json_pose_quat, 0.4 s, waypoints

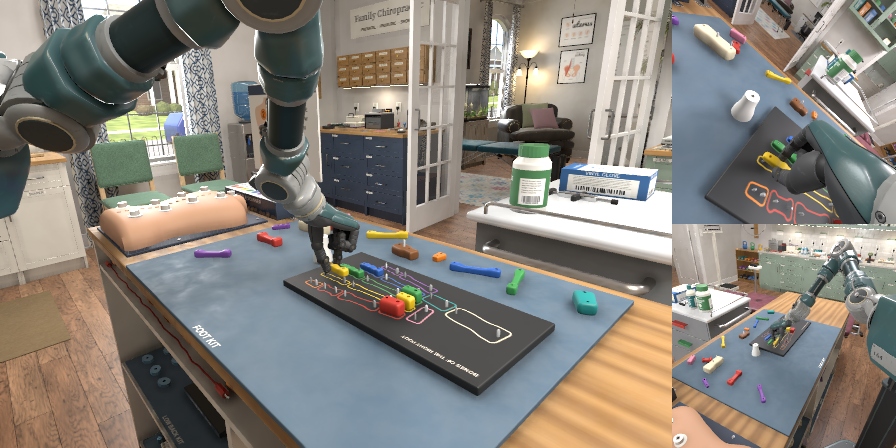R 249 -499 55, 2 -3 -100, 71 -71 3, 1, tips 16 35 125, 16 58 127, 6 45 63, -10 44 56, -22 42 51. Base. Camera -478 -523 362, 95 2 -30, 1 -100 -4
{"arm": {"position": [0.249, -0.499, 0.055], "rotation": [0.016, 0.924, 0.383, 0.006], "gripper": 0.001, "thumb": [0.016, 0.035, 0.125], "index": [0.016, 0.058, 0.127], "middle": [0.006, 0.045, 0.063], "ring": [-0.010, 0.044, 0.056], "little": [-0.022, 0.042, 0.051]}, "base": [0.000, 0.000, 0.000]}

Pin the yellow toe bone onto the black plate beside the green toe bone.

{"arm": {"position": [0.249, -0.499, 0.047], "rotation": [0.014, 0.922, 0.386, 0.003], "gripper": 0.000, "thumb": [0.018, 0.050, 0.120], "index": [0.019, 0.042, 0.121], "middle": [0.006, 0.045, 0.062], "ring": [-0.010, 0.044, 0.055]}}
